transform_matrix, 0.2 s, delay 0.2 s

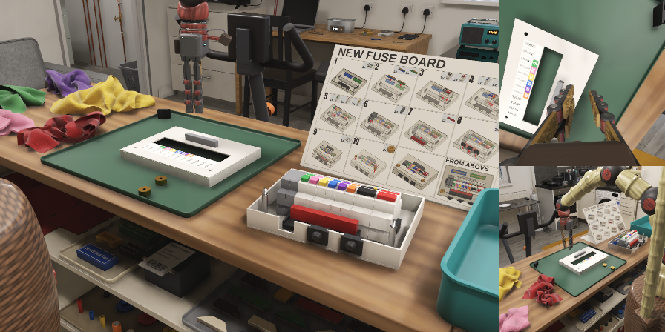R 678 204 109, -4 -3 -100, 75 66 -5, 28. Base. Camera 24 -811 480, 58 70 -42, 77 -63 0
matrix: -0.662 0.748 -0.042 0.678 0.749 0.662 -0.029 0.204 0.006 -0.050 -0.999 0.109; gripper: 0.028
base: 0.000 0.000 0.000

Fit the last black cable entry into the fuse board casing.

matrix: -0.719 0.695 -0.021 0.706 0.695 0.719 -0.009 0.332 0.009 -0.021 -1.000 0.103
